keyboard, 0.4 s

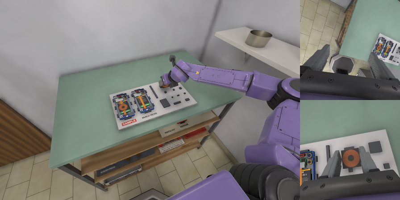R 85 468 559, -24 77 59, 93 0 38, 45. L -485 145 217, 6 94 32, 82 -23 52, 94. Base. Head -22 48. Camera 529, 0 74 67, 100 0 0

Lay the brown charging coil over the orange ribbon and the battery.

R> a72 s60 x3
